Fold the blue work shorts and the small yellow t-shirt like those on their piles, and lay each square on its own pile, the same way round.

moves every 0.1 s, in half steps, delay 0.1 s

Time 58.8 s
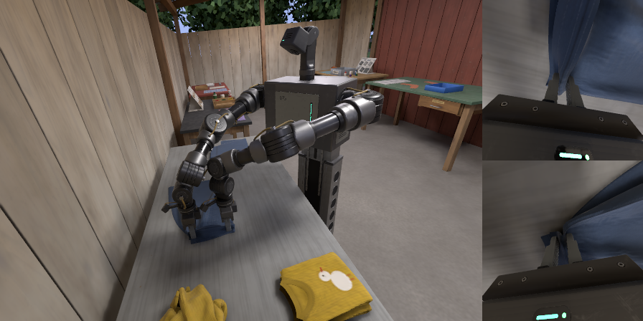C527 R437669421499600500480500598017e465575474 L473670429500600501480499598015e525572413

hold
R498502499500500500509
hold
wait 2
R500504500500500500509
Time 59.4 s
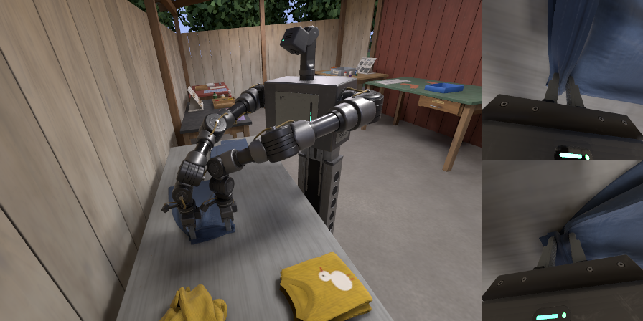C527 R437669421499600499480500598026e465575474 L473670429500600501480499598015e525572413

R500508500
R500508500501502498500
hold
hold
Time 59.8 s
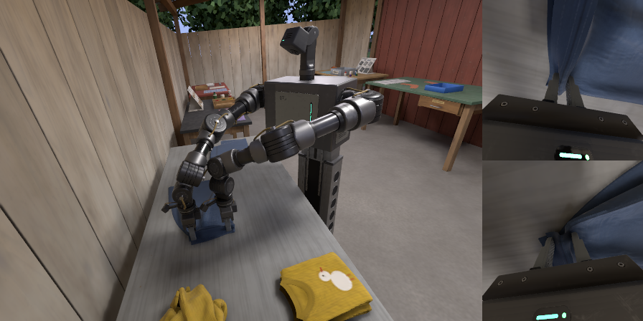C527 R437670422500600499481501598034e465576474 L473670429500600501480499598015e525572413

hold
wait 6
R500508500502500501508
hold
hold
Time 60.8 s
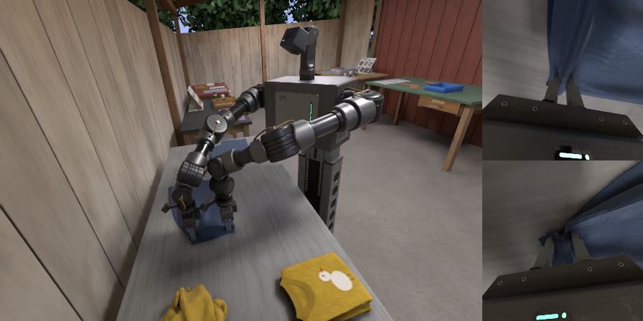C527 R437670422500600500481500598034e465576473 L473670429500600500480499598015e525572413

hold
R501506498500498500510
hold
hold
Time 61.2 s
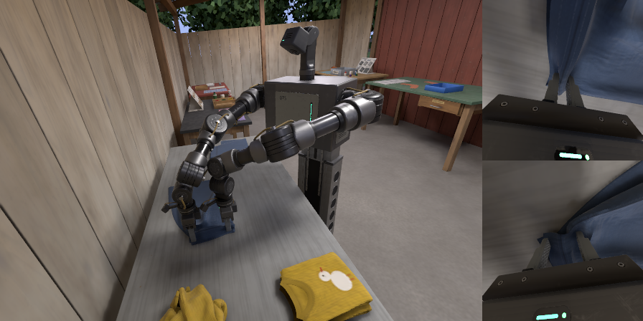C527 R437670422500600500480500598052e465576473 L473670429500600500480499598015e525572413

hold
R500506500500500500508
hold
hold
hold
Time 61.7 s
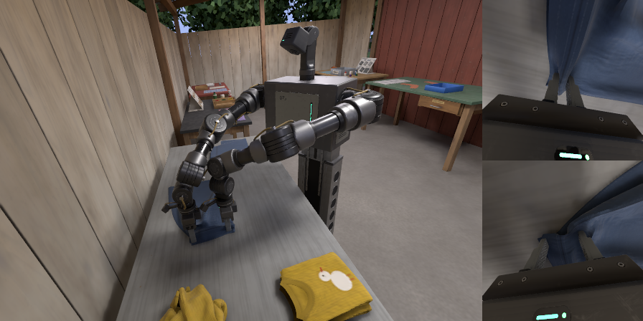C527 R437670422500600499480501598059e465576474 L473670429500600501480499598015e525572413

R498502499
R498498499
R500492500501500498503
R500488500
R498490499
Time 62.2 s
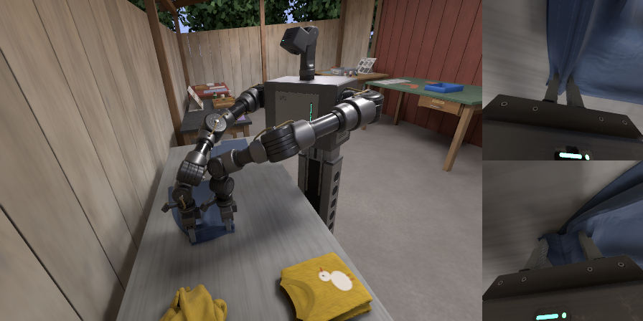C527 R437669422500600500480500598059e464575474 L473670429500600501480499598015e525572413

hold
hold
R501500498
hold
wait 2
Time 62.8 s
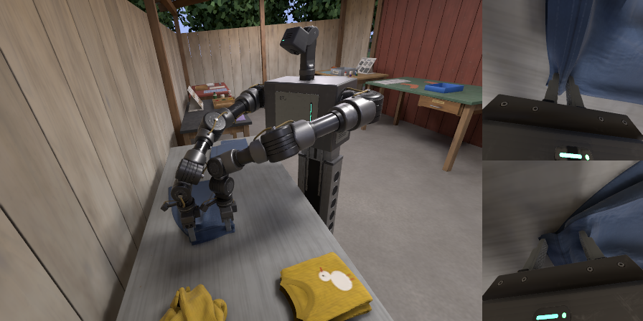C527 R437667421500600500480500598062e464574474 L473670429500600501480499598015e525572413

L503506499
Re497500501 Le500504500
Re493500502 L501506498e501508498
Re491502503 Le499510496
R500498500e488504505 Le500512494
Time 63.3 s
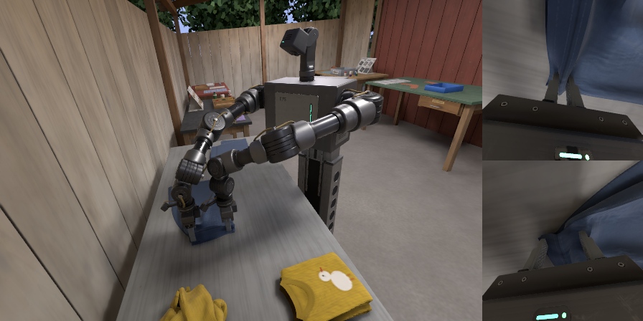C527 R437668421500600500480500598062e464574474 L473670429500600501480499598015e525572413

Re488504505 Le500512492
Re490506505 Le500512492
Re492508506 Le500512494
R498500499e492508504 Le500514494
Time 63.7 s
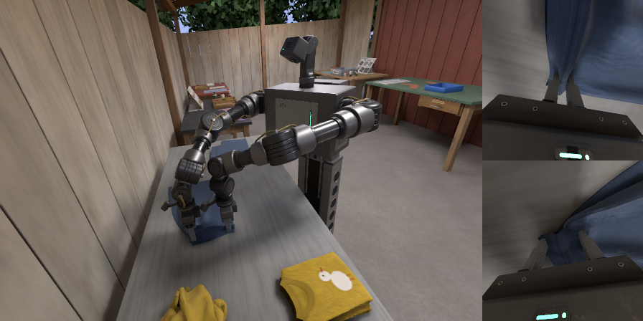C527 R437667422500600500480500598062e461575475 L473670429499600501480499598015e526574411

Re494508505 Le502514494
R500502500e494508505 Le501514496
Re495508503 Le501512498
Re497508503 Le503510499
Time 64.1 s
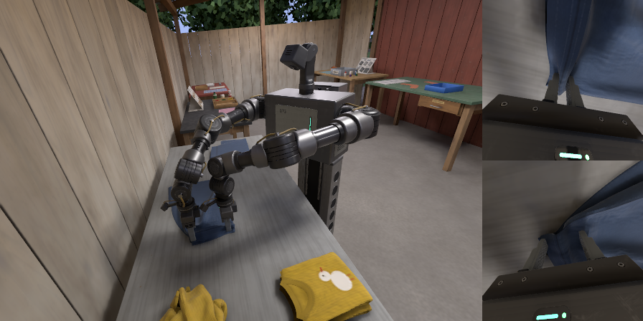C527 R437667422500600500480501598062e460576476 L473670429500600501480499598015e526577410

R498502499e499508504 L501508498e503510499
Le501512498
hold
hold
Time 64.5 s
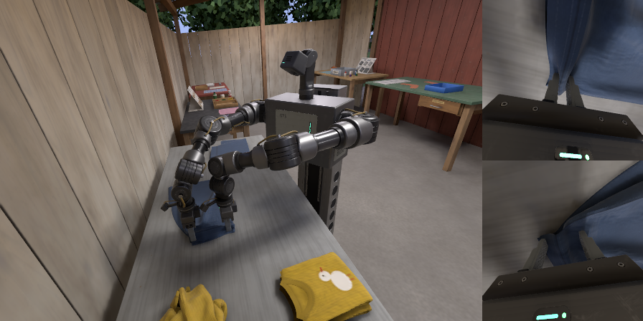C527 R437668422500600500480500598062e459578477 L473670429499600501480499598015e527578409

hold
hold
R501498498502500501503 L502506501503500503500
R501494498504500501505 L500506500508500507500
R503488497 L501504498512502508500
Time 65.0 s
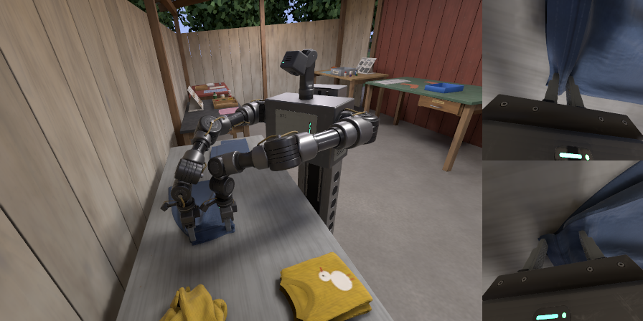C527 R437667422500600500480500598062e459578477 L473670429499600501480499598015e527578408

R503484497502502501503 L503500499512502508500
R503486499504502501500 L503500499512502508500
R501490496504500501503 L502498501512500508500
R502496492 L500498500514500509495
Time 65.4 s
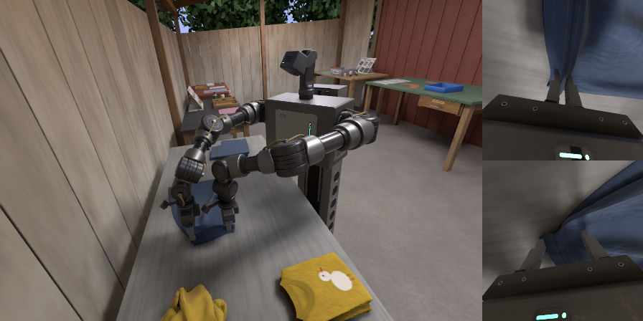C527 R438664421500600502481498598070e462576475 L473670428493599510481489598011e532580401

R503500490502500501504 L500498500512500508495
R504504489504500501500 L500498500507502504495
R504502487504500501503
R504502487504500501500
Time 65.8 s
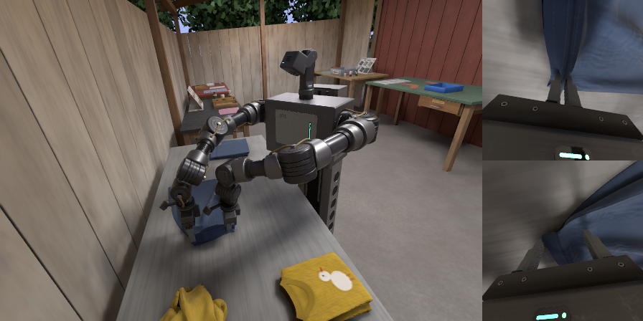C527 R438664419499600504481495598077e467578471 L473669429488598518482481596009e535581396

R503502490
R502506494
R501510498
R500516500
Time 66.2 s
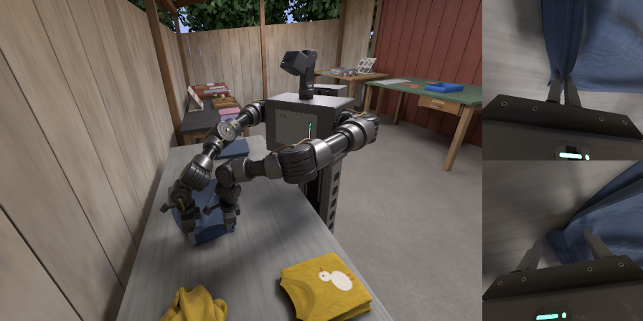C527 R439665417499600506481494598080e473582467 L473669429488598518483480597009e535581396

R500518500
R500516500
R500512500
hold
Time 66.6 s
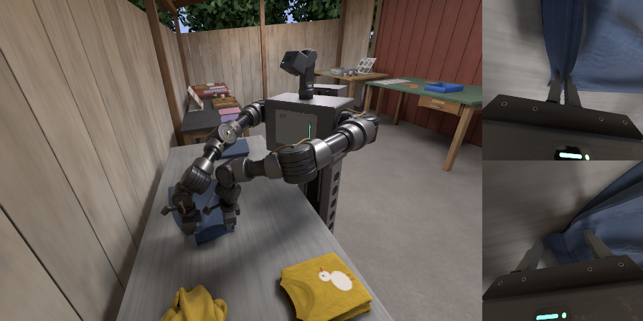C527 R439668417499600506481494598080e473585467 L473669429488598518483481597009e535581396

R500502500
hold
hold
R500502500
R500504500
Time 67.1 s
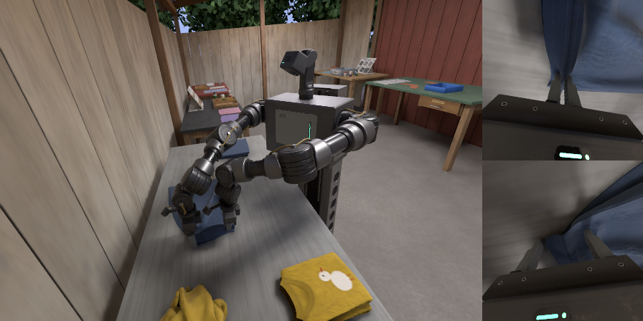C527 R439669417499600506481494598080e473585467 L473669429488598518483481597009e535581396

R500506500
R500506500
R500506500
R500506500
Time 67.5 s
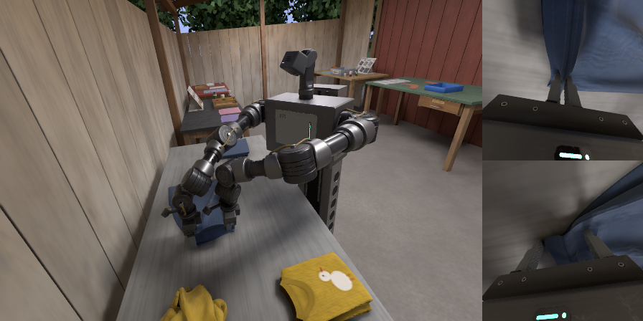C527 R439670417498600506481494598080e473586467 L473669429488598518483481597009e535581396

R500506500
R501508503
R501508503502500501494
R501508504
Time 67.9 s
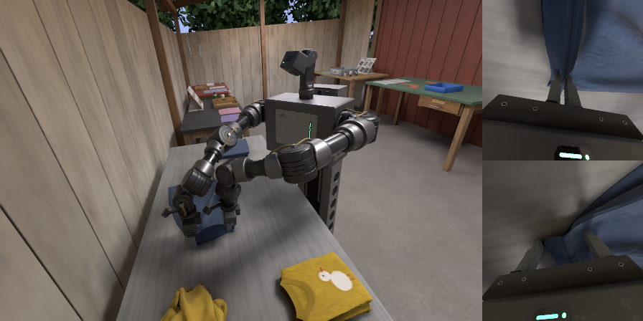C527 R439670417498600506481494598080e473587467 L473669429488598517483481597009e535581396

R500508508502500501488
hold
R498506514504500499490
R498506514504500499490
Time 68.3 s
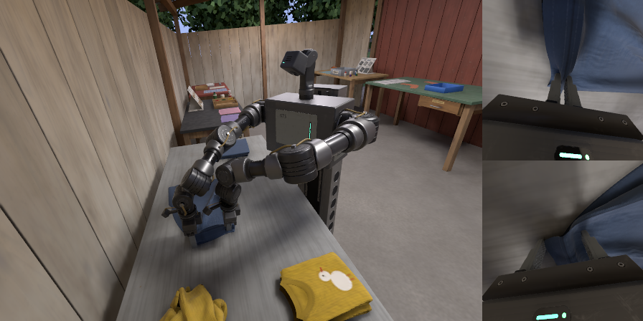C527 R439670417498600506481494598062e473586467 L473669429488598518483480597008e535581396

R499506510504500501496
R498506512
R498506512504500501493
R498506514
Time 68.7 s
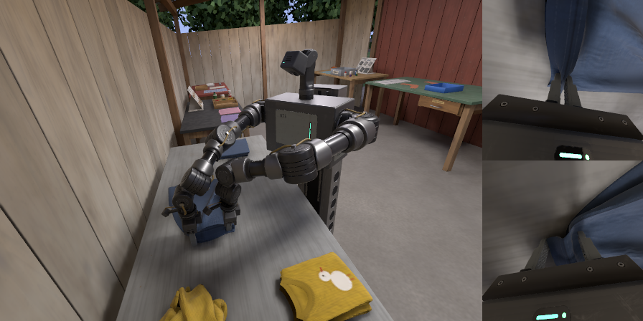C527 R438670419498600507481493598051e472586468 L473669428488598518483480597008e535581396

R498506512504498499493 L500502500
R498506512
R499506510502500501494
R499506510502500501500
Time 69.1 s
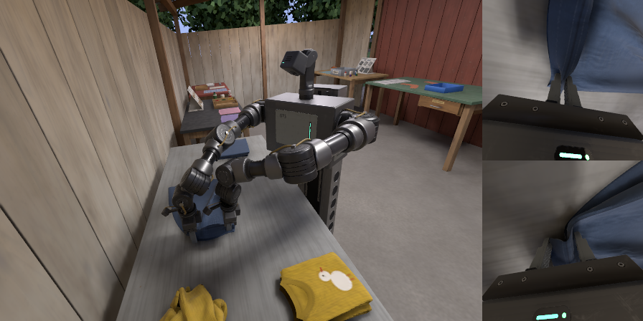C527 R438670420498600508480491598039e472585468 L473669428488598518483481597008e535581396

R499506510502500501494
R499506510
R498506508503500499494
R498506508
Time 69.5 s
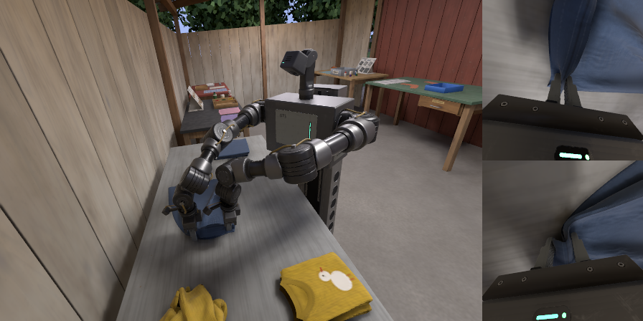C527 R438670422498600509481491598028e470584469 L473669429488598518483481597008e535581396

R500506506502500501494
R498506508502500501500
R498506508502500501494
R500506508
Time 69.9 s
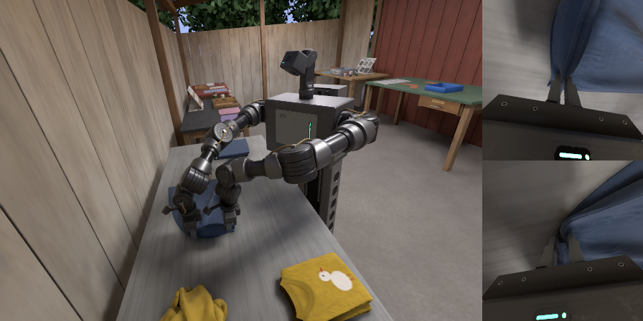C527 R438670423498599511481489598017e470584469 L473669429488598518483481597009e535581396

R498508506502500501494
R498506508
R500506508501498498493
R498506508501500498493
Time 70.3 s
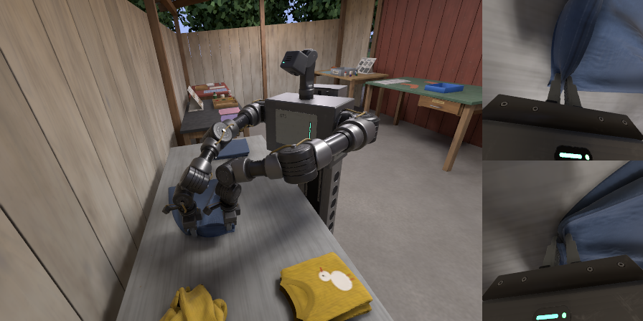C527 R438670424497599512481488597011e469584469 L473669429488598518483481597009e535581396

R498506508502500501494
R498506508502500501494
R498506508502500501495
hold
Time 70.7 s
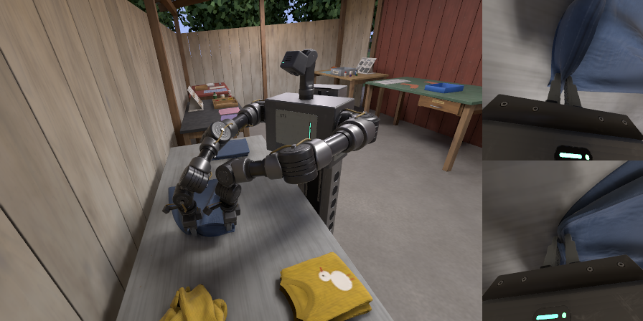C527 R438670425497599512481487597011e468583470 L473669429488598518483480597009e536581396

hold
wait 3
R499502504 L499496502
R498496506498500499500 L499492504
R498488508 L498484506498500499500
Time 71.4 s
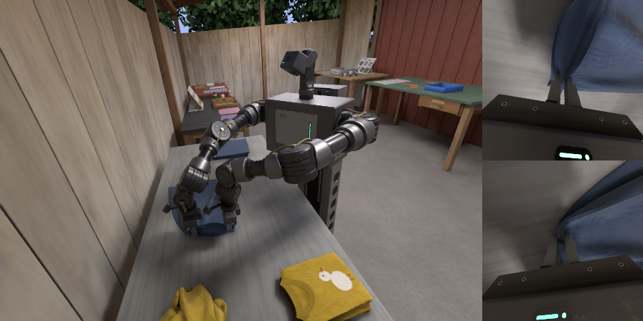C527 R437670426497599513481487597011e468583470 L473669429488598518483481597008e535581396

R497476510498500499500 L499478510
R499468510 L500472515498500499500
R501464511498500499500 L499468516498500499500
R498462512 L498466518498500499500
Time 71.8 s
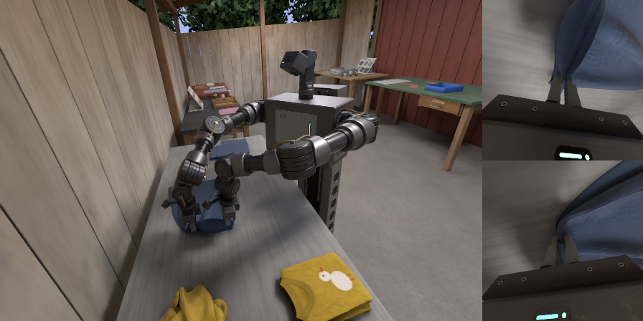C527 R437665427497599511481488597011e463577474 L473664431488598516482482597008e535578397

R498462514498500499500 L498466518499500497500e491468516
R499462516 L497464522499500497500
R498460520498500499500 L497460524498500499500
R498456527 L497456530498500499500
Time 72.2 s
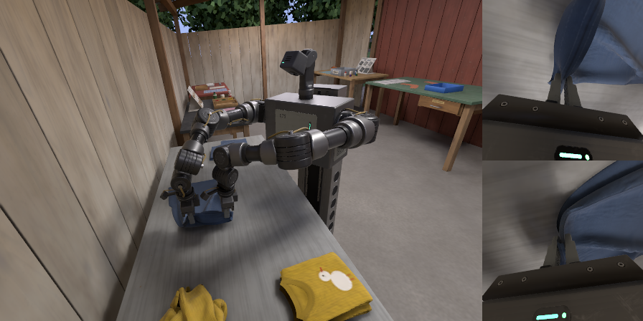C527 R437657431498599510481490598011e457570479 L472656435489598515482484597008e533572400

R496450532498500499500 L497452537
R496444539e470444549 L497446543498500499500
R495442542499500497500e476438551 L496444545
R496440545499502497500 L495442549499500497500
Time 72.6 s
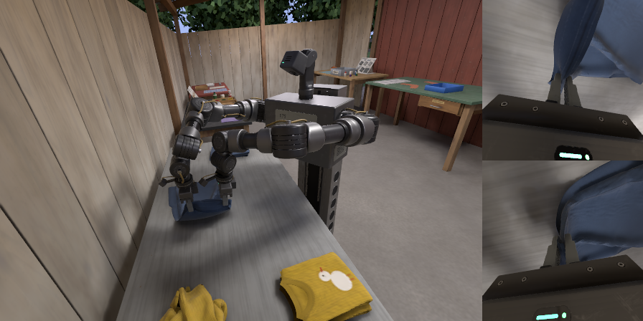C527 R436646438498600509480491598011e451560488 L471646443490599513482485597008e531566404

R496442547e481444555 L495442549499500497500e488450544
R494442546498500499500e487442555 L493440548e490440545
R496444545e488448553 L496442547498500499500e494448544
R497448543498500499500e488458551 L498446546498500499500
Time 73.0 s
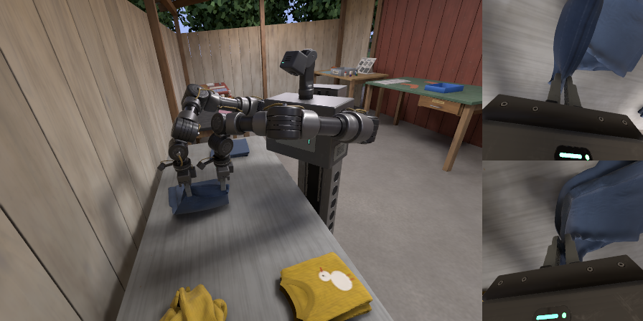C527 R434634447498600507481493598011e447548499 L470633453491599512482486597008e529555413

R496454539 L498454539498500499500
R496460532498500499500 L496462532499500497500
R496466526 L495466528e499468537
R498478518 L498476520498500499500e501468530
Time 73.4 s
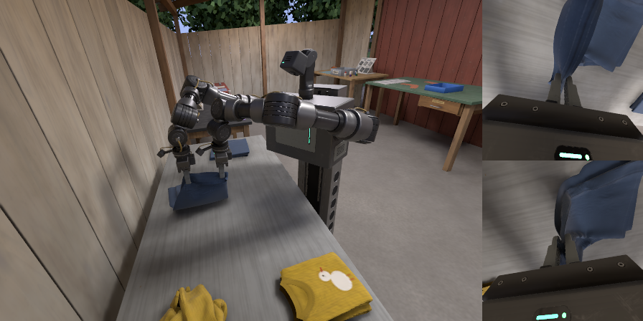C527 R434625455499600506481494598011e445540510 L469624461492599511481488598008e527548421

R500484513499500497500 L500484513e502476521
R501492504 L503492505498500499500
R500498500500500500500
hold
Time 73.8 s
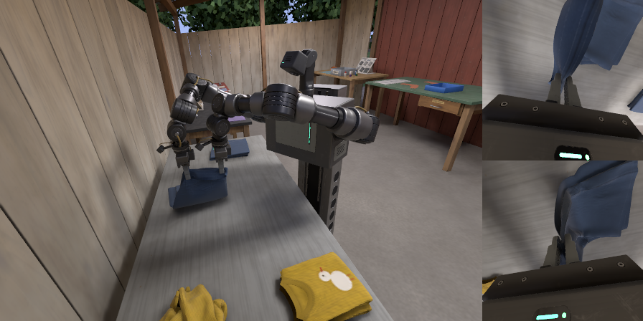C527 R434622458500600505481495598011e444538514 L469621464492599509481490598008e528543426

hold
hold
R500498500 L500498500
R500492500e500492500 L500492500e501492498
R500482500e499480502 L500482500e501482498
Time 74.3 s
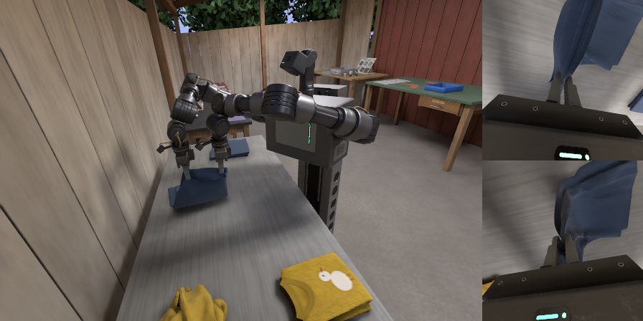C527 R433622457499600505481495598011e444538513 L469621464492599509481490598008e528543426

R502472501e499472502 L502472501e501472498
R502462501e499464502 L502464501e500464500
R502456501e500458500 L502456501e500456500
R500448500e502452501 L500448500e502450501
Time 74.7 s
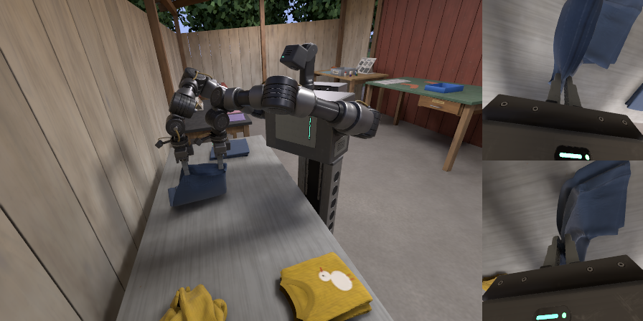C527 R433615457499600505481495598011e444532513 L469614464492599509481490598008e528538426

R500444500e504450501 L502444501e504450501
R501448498e502454501 L502448501e502454501
R502456501e500456500 L502456501e500458500
R500458500e500458500 L501460498e500458500
